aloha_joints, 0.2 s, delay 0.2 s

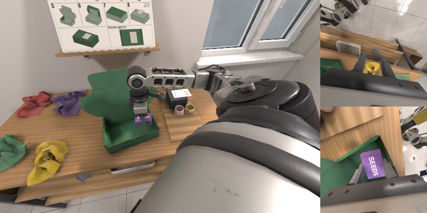R joints 46 60 -53 121 71 -98 5, 365 -257 131, 0 0 -100, -73 68 0, 49. L joints 47 74 -49 124 84 -83 6, 368 273 170, 10 -19 -98, 63 77 -9, 40. Torso joints 437. Base. Head -49 45. Camera 94 -61 532, 46 -53 -71, -75 -66 0
[0.812, 1.284, -0.856, 2.156, 1.458, -1.448, 0.109, 0.37, 0.806, 1.046, -0.925, 2.104, 1.242, -1.714, 0.091, 0.45, 0.437, 0.000, 0.000, 0.000, -0.854, 0.786]

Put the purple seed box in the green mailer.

[0.812, 1.285, -0.856, 2.157, 1.459, -1.447, 0.110, 0.37, 0.919, 0.674, -1.060, 1.817, 1.105, -1.739, -0.129, 0.41, 0.437, 0.000, 0.000, 0.000, -0.851, 0.786]
